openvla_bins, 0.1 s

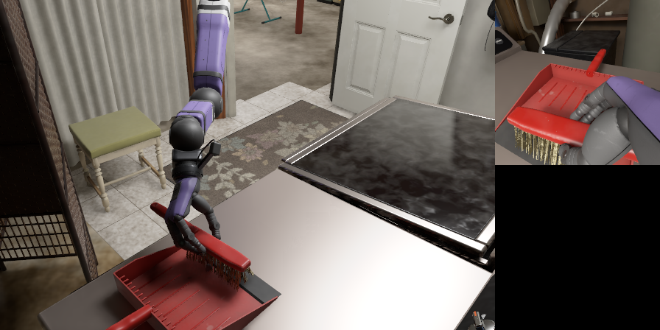R -83 156 847, 55 83 7, -62 46 -64, 31, tips 15 22 122, 21 68 123, 4 68 123, -13 63 119, -27 67 108. Base. Camera 669, 0 -82 -57

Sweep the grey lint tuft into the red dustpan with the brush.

123 133 121 128 127 127 45 128 128 128 128 128 128 128 128 128 128 128 128 128 128 128 128 128 128
